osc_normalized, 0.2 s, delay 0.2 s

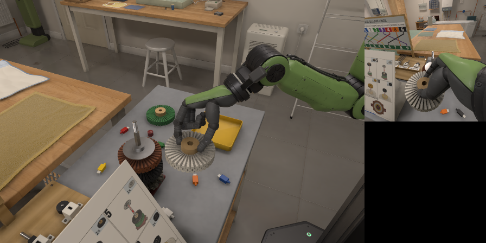R 512 -124 223, 39 48 -79, 80 -60 2, 21, tips 16 22 124, 15 70 125, 7 45 63, -10 43 56. Camera 604 251 594, -15 -76 -63, -98 21 -1

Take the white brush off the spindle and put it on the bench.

[-0.026, 0.019, -0.234, -0.007, 0.000, 0.004, 0.86, 0.000, -0.049, 0.008, -0.005, 0.049, 0.012, 0.000, 0.006, 0.001, 0.000, 0.000, 0.000]
